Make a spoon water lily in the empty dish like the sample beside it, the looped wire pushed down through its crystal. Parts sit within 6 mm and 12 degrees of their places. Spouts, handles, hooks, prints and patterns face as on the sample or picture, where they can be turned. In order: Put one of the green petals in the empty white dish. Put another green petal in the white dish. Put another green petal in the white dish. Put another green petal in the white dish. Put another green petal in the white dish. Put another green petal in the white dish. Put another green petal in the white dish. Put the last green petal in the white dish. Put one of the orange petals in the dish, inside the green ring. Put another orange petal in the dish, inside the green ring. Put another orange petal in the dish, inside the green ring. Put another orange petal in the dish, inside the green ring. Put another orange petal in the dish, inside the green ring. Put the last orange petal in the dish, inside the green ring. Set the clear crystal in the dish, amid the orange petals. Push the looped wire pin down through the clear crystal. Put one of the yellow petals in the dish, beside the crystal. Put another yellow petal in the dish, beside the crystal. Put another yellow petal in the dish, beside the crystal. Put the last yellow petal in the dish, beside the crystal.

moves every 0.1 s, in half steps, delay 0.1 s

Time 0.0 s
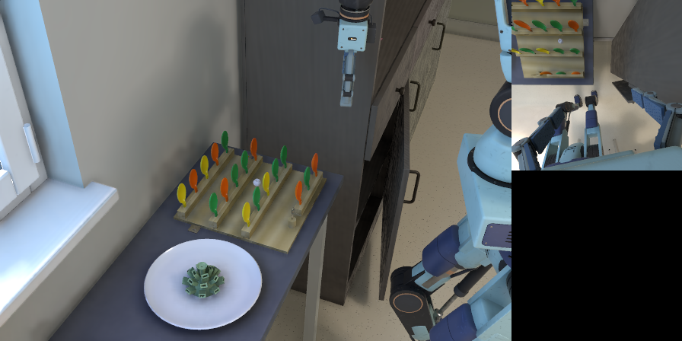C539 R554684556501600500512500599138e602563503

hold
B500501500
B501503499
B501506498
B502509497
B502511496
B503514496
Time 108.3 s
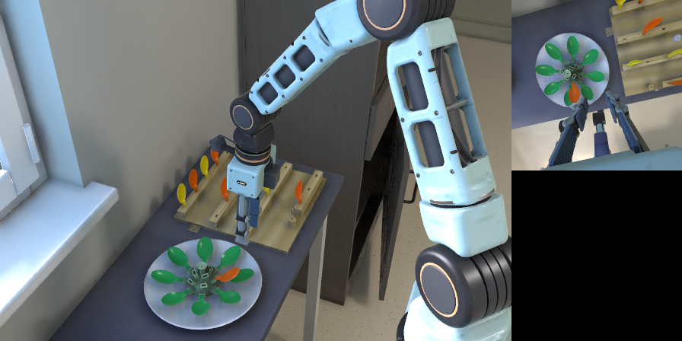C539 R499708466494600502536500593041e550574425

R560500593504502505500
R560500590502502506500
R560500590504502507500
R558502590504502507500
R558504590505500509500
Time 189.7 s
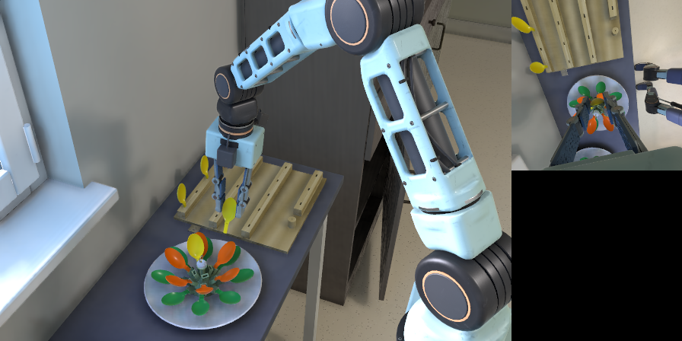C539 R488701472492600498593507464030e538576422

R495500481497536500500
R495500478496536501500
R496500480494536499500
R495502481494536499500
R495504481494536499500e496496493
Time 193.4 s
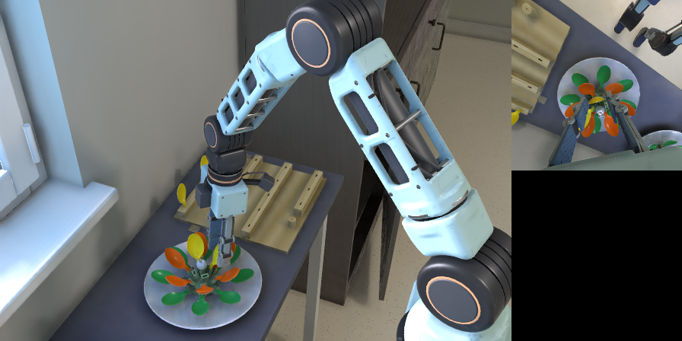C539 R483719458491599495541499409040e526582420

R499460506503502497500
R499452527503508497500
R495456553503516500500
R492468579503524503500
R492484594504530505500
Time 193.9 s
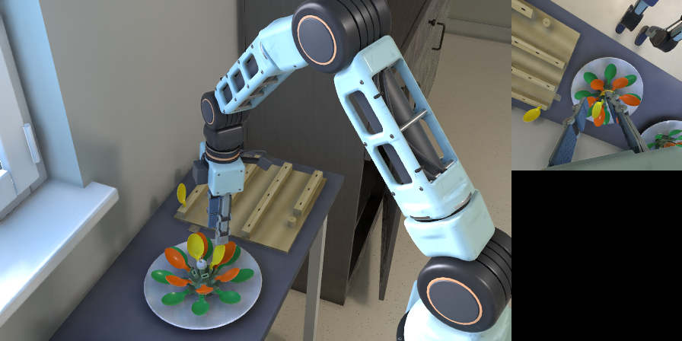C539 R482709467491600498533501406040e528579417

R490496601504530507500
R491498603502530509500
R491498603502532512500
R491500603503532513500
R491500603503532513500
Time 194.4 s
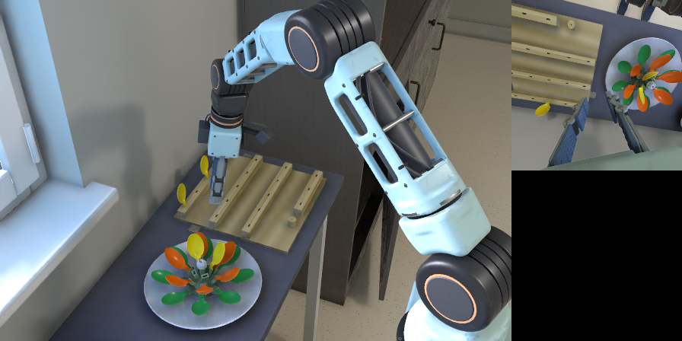C539 R479707495484599503504504400040e526587428

R490500601503530516500
R490500601503530516500
R490502601502530519500
R489510594503528523500
R489520584503524526500
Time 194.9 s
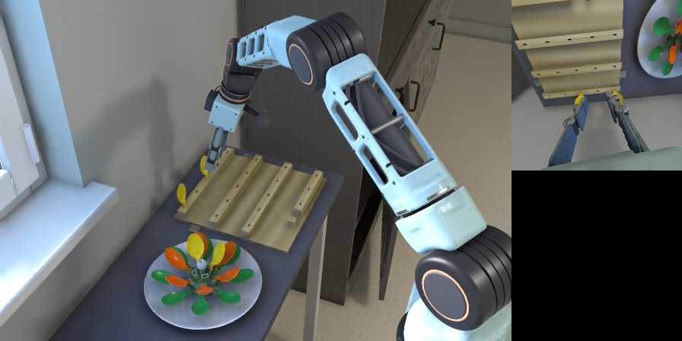C539 R477708523471595510474502403040e527600442

R486532565506518529500
R487542544508512529500e544526541
R491538523509506524500e544516531
R492532509508502516500e535510523
R494518502506500511500e521504514
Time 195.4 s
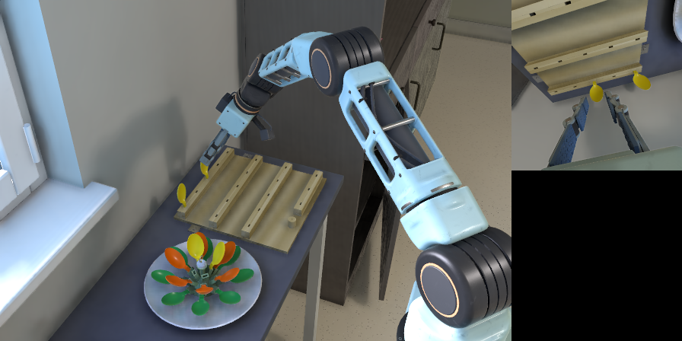C539 R474716536453587518462499407040e536610454

R497510500e512502506
Re505502503
hold
hold
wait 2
R493514504
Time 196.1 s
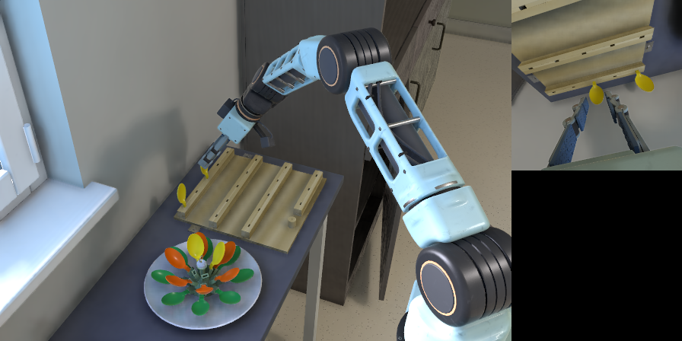C539 R473719536449584520462500407040e539611456

R484526505
R479532506
R482526507
R491514505501502502500
hold
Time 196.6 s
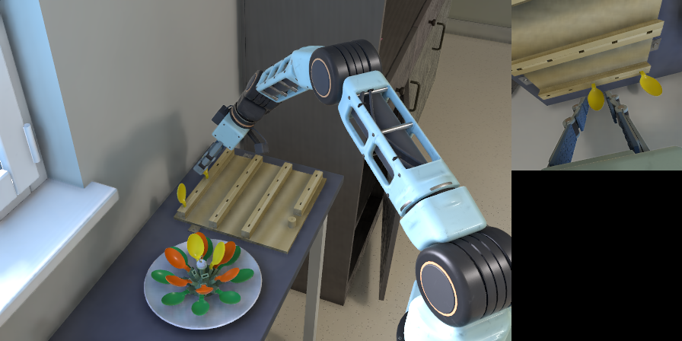C539 R470724537449584520462499407040e536618457

hold
R500500500500500500489
hold
hold
hold
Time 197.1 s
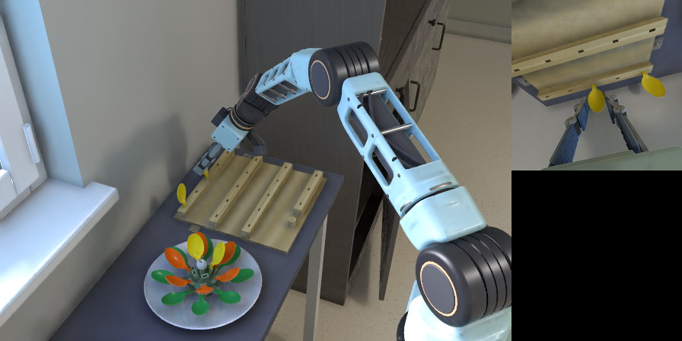C539 R469726538449583521461500408034e537618457

hold
hold
R497480500
R497456500500498500500
R498432494502494496500
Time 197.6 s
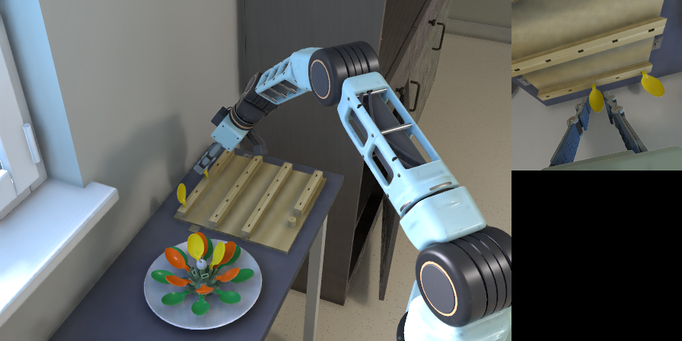C539 R469725538449584521461499408030e536617457

R499420486504490492500
R497428471506482488500
R501446460507474484500
R505468455508470481500
R505478455508468481500
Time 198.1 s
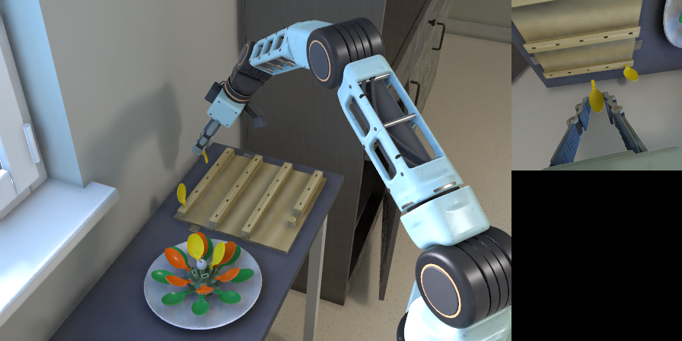C539 R469706532454587518475507403030e535604449

R504484451508468481500
R503488453506468482500
R505492452506468482500
R506496454506468482500
R505498452505466483500
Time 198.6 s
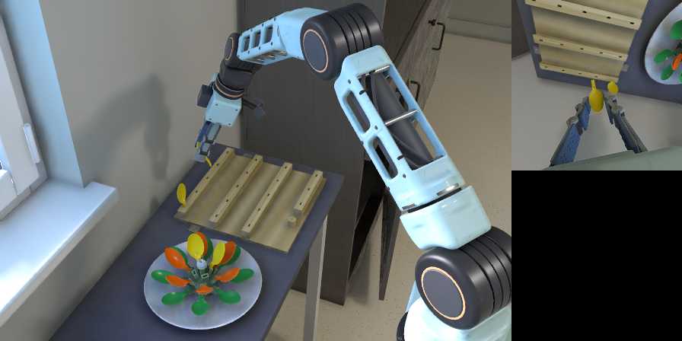C539 R470702520463592513504515401030e532596441

R503500453503466485500
R506500454502466483500
R505500452503466485500
R505500452501468486500
R505502452500466487500
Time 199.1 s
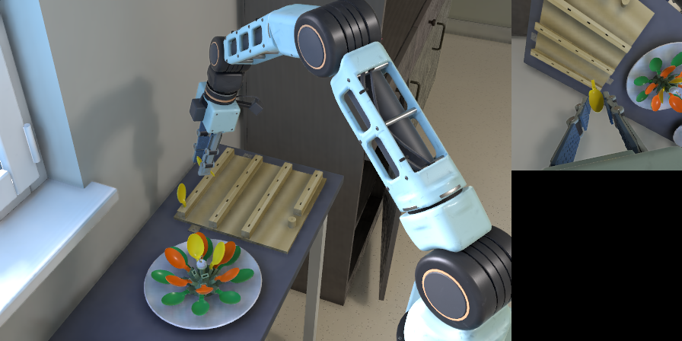C539 R471701506476597507540516410030e530591436

R505500452500466487500
R505500452501466489500
R505500449500464490500
R506500451498464491500
R506502451498464491500
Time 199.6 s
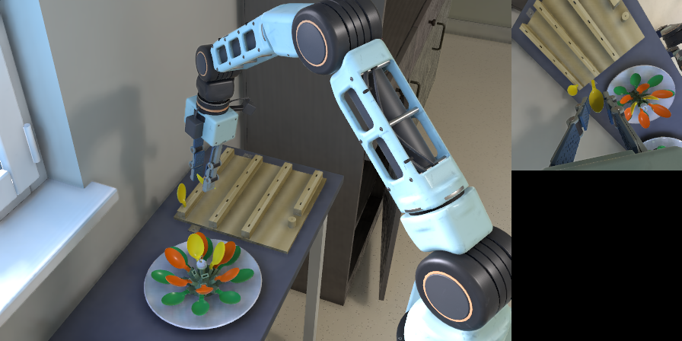C539 R473701492485599501569511429030e529587431

R505500452498464491500
R504500451498464491500
R505500449496464493500
R506500451495464494500
R506500451496464495500
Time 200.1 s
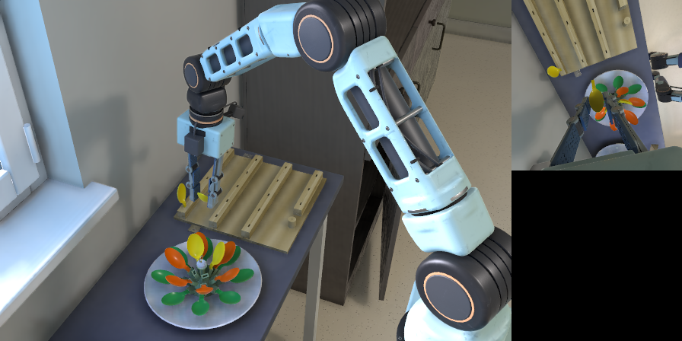C539 R475701479493600496590504457030e529584427

R506502451496464495500
R505500449495464497500
R505500452495464497500
R505500449495464497500
R505502449495464497500
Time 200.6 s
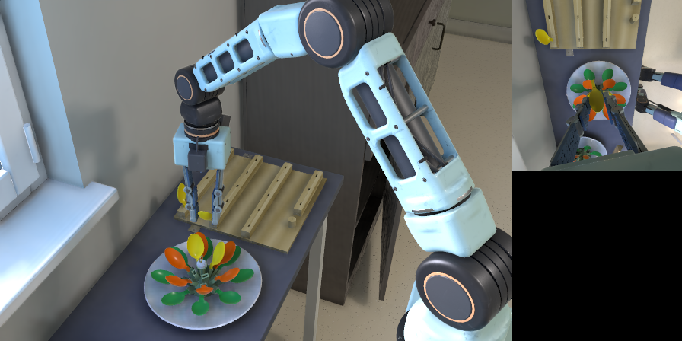C539 R476701465499600491600500490030e530581423

R504504451493464498500
R505508452492464499500
R505514452492464499500e505502506
R506522454489466499500
R506530459487470497500
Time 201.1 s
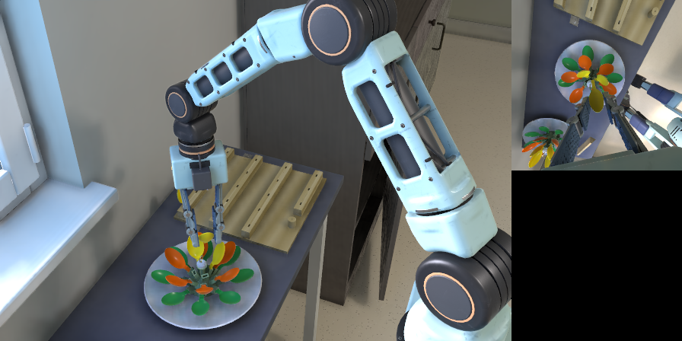C539 R478703451505599485597499525030e531580422

R504540471486480496500
R500542482487488497500
R499528493493496498500
R500514497496500498500
hold
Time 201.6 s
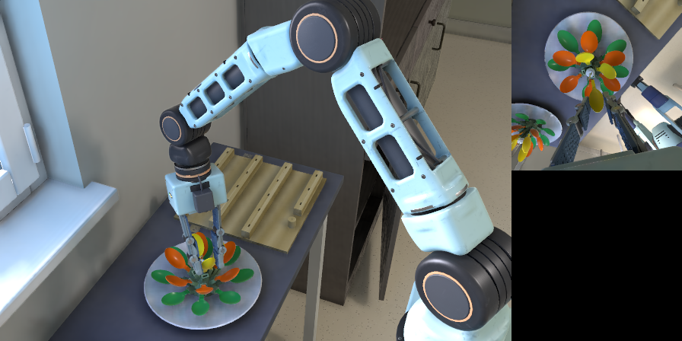C539 R479712445510597476591500541030e528586427

R501500502500500500500
hold
R500500500
hold
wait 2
R500506503497500500500
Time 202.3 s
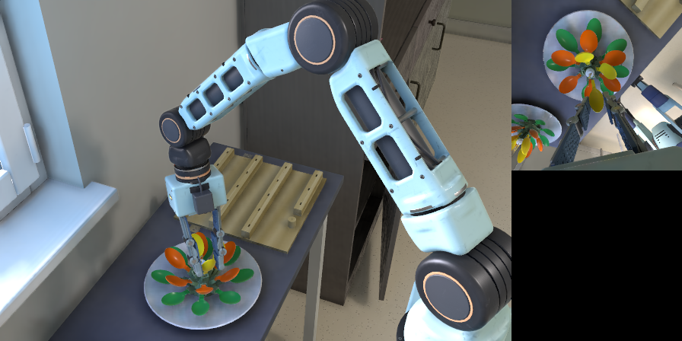C539 R479713444511596476591500541030e527586428

R498510504496500498500
R497512505496500498500
R498510504
R498508504
R498508504
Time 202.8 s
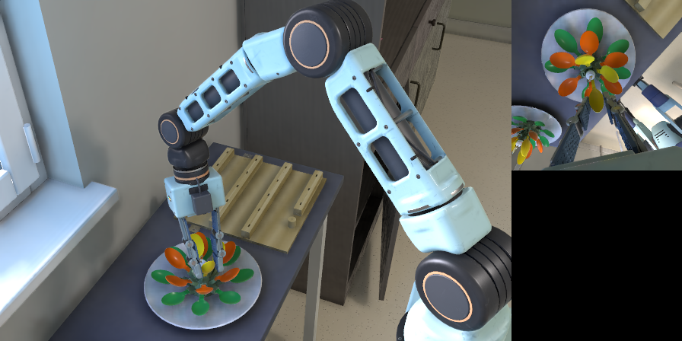C539 R478715445512596473591500541030e526589430

R498512504
R498514504
R498514504
R498512504
R500508503
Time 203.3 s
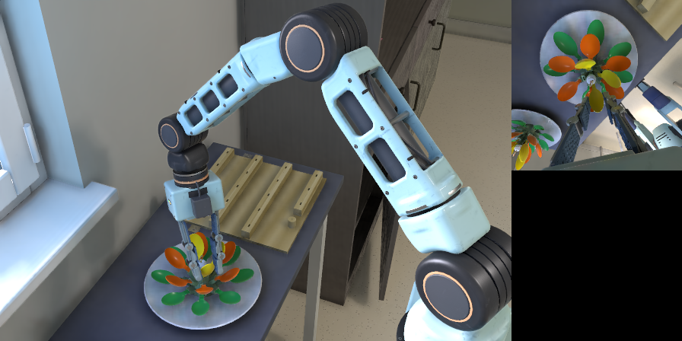C539 R478718446512596473591500541030e525592431

hold
hold
R500502503500500500511
hold
hold
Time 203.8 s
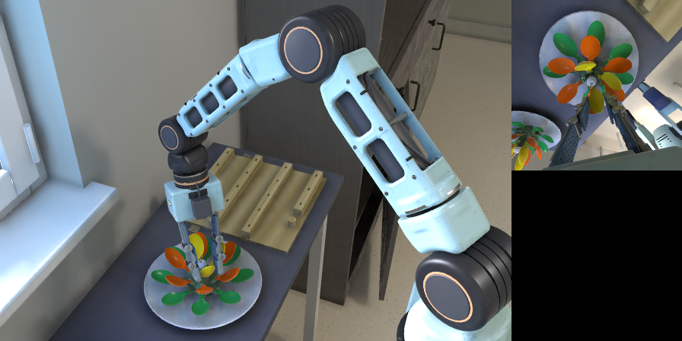C539 R478719447512596473591500541032e524592432

hold
hold
hold
R500478500505500503500
R498458504511498504500
R493450526515490509500
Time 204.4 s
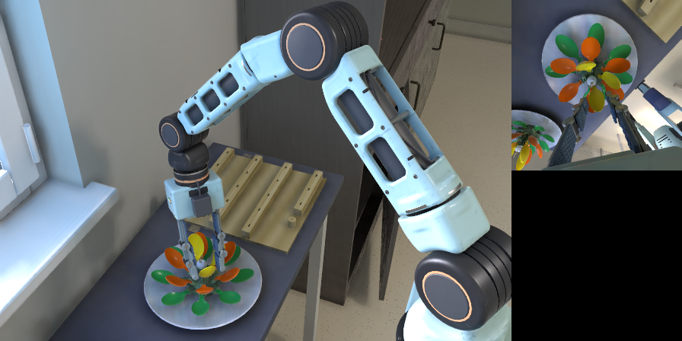C539 R478716447511596476591500541041e525590431

R483454555516482513500
R478470580513474513500
R473484594513468513500
R471496601512466511500
R471500601510466512500
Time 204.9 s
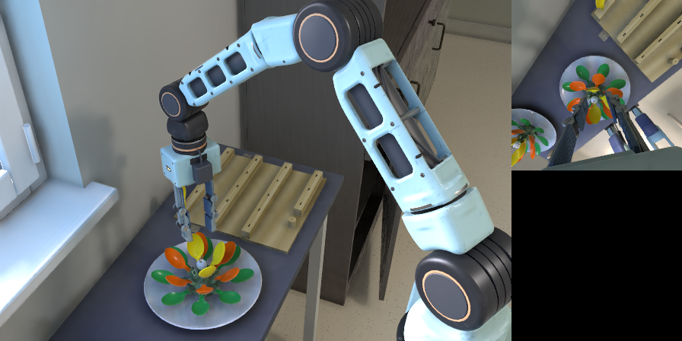C539 R472707466503599490579504561041e529587430

R470502602510466512500
R471500604512466511500
R471500604513466510500
R470502602513466510500
R471514594512468511500
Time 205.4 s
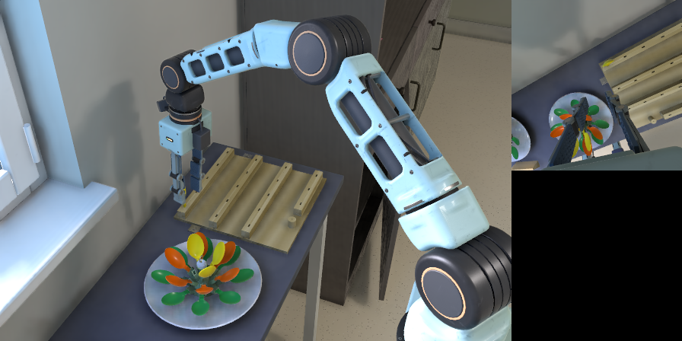C539 R464708495495600499555504584041e528599442

R474526586513472513500
R481538559512482511500
R487542529509492511500
R492532509506496508500
R497516503
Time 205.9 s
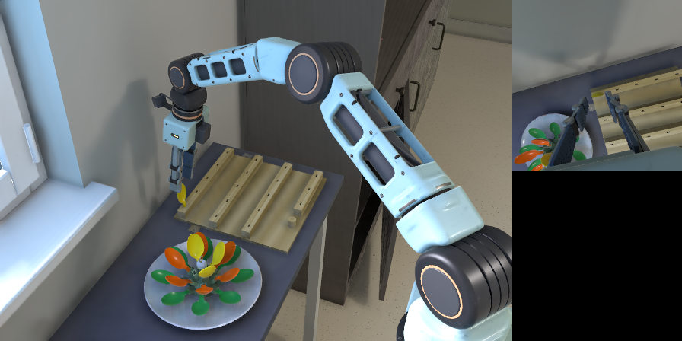C539 R458716511485599506538501592041e528613450

hold
hold
hold
hold
hold
R498516501
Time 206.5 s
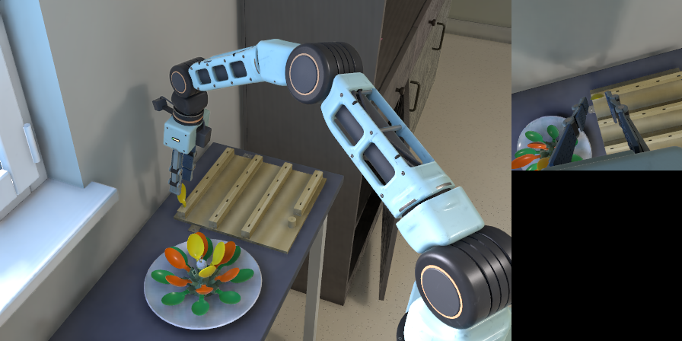C539 R458717511484599506538500593041e528614450

R496532501
R494538502
R494530502
R498518501
hold
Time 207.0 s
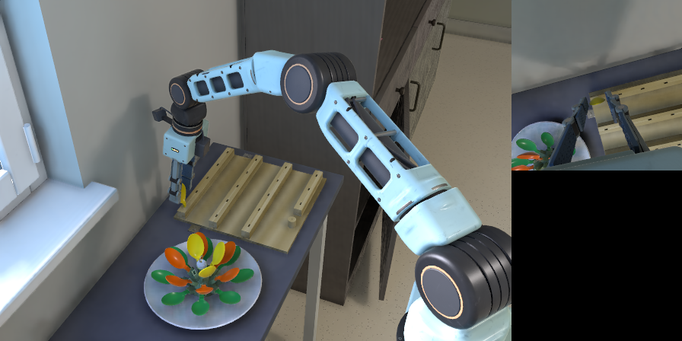C539 R457725511484599506538500593041e526618452

R500500500
R499500498498500501489
hold
hold
hold
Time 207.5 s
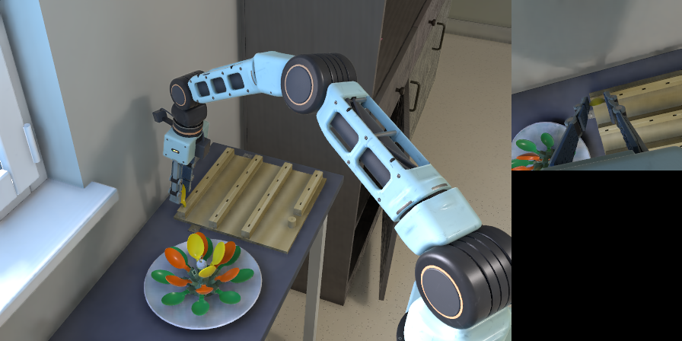C539 R457725511484598506538501593033e526619452

hold
R501500502500500500497
hold
R500500500
hold
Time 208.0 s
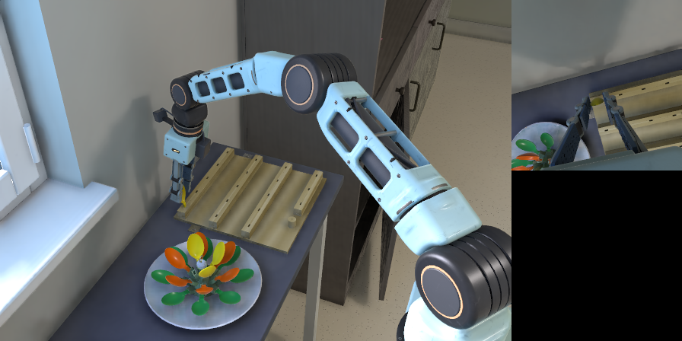C539 R457725511484598506538501593029e526619452

hold
R498480501
R497456500
R496430495502498499500e511464491
R497416484502494496500
R500418459501484492500
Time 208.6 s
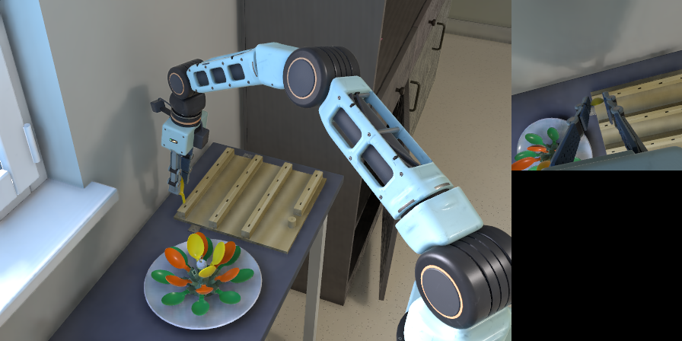C539 R457716511484599506537500593029e527614451

R503434431501474489500
R506462415500468487500
R509484410499466486500
R511496409497466484500
R509500407499466486500
